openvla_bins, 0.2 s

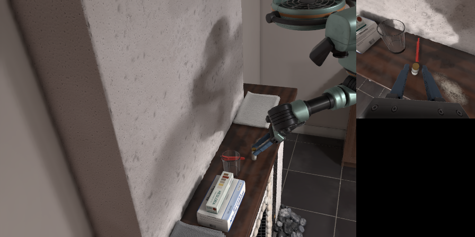R 339 136 1633, -64 61 47, 8 -55 83, 35. Camera 1096, -12 -83 -54

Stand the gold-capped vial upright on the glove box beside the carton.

125 135 133 128 128 128 112
